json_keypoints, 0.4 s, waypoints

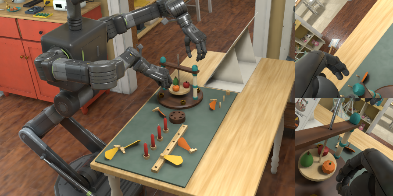R 414 92 113, 6 28 -96, 97 22 12, 0, tips 15 40 123, 23 54 125, 7 56 124, -10 40 65, -21 39 58. L 539 157 248, 1 0 -100, -94 35 0, 37, tips 15 -21 124, 24 -73 125, 6 -73 125, -10 -40 66, -21 -39 59. Base. Camera 1084 -1247 955, -42 74 -52, 89 45 -8
{"right": {"points": [407.0, 58.1, 228.3, 404.2, 90.0, 112.2, 423.5, 94.5, 114.7], "thumb": [15.3, 40.5, 122.9], "index": [23.1, 54.1, 124.6], "middle": [6.6, 55.7, 124.4], "ring": [-9.8, 40.2, 65.2], "little": [-21.0, 39.4, 58.3]}, "left": {"points": [538.3, 157.3, 368.2, 512.1, 167.4, 248.1, 565.7, 147.3, 248.4], "thumb": [15.1, -20.7, 124.5], "index": [23.6, -72.5, 125.4], "middle": [6.0, -73.2, 125.3], "ring": [-9.8, -40.0, 66.0], "little": [-20.7, -38.9, 59.3]}, "base": [0.0, 0.0, 0.000]}

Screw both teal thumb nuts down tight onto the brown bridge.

{"right": {"points": [414.7, 41.8, 177.1, 411.6, 78.2, 62.2, 433.9, 85.7, 66.5], "thumb": [15.3, 37.0, 124.2], "index": [23.7, 56.7, 125.3], "middle": [6.6, 56.5, 125.3], "ring": [-10.6, 40.2, 65.8], "little": [-21.1, 39.0, 60.0]}, "left": {"points": [539.1, 156.2, 374.2, 511.6, 149.5, 254.2, 567.2, 163.4, 254.3], "thumb": [15.3, -20.3, 124.5], "index": [23.6, -72.6, 125.3], "middle": [5.9, -73.3, 125.2], "ring": [-9.9, -40.4, 66.1], "little": [-21.1, -38.9, 59.5]}}
